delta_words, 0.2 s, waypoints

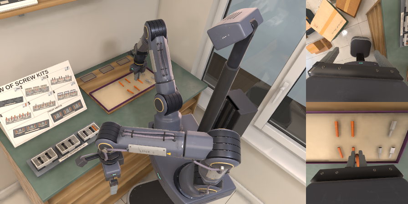R 35 1056 1239, -2 100 2, 65 0 76, 10. L -46 816 428, 0 100 0, -35 0 94, 110. Base. Camera 1135, 9 71 70, 99 -13 0

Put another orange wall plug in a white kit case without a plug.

R left 35 up 9 near 40 tipaway 1 tipleft 2 close 2 L right 0 tipaway 0 B500500500
